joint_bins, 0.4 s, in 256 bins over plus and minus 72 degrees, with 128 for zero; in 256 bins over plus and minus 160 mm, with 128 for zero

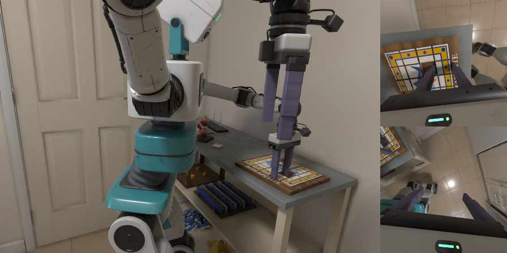R joints -1 126 30 117 -46 95 -141, 312 -311 318, 0 0 -100, 0 -100 0, 128. L joints 76 23 -83 93 77 -92 15, 461 71 29, 0 0 -100, -81 -59 0, 54. Torso joints 365. Base. Camera 177 -799 433, -8 96 -26, 100 9 4

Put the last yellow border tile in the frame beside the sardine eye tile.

128 128 128 128 128 128 128 255 130 128 129 129 130 126 128 117 128 128 128 128
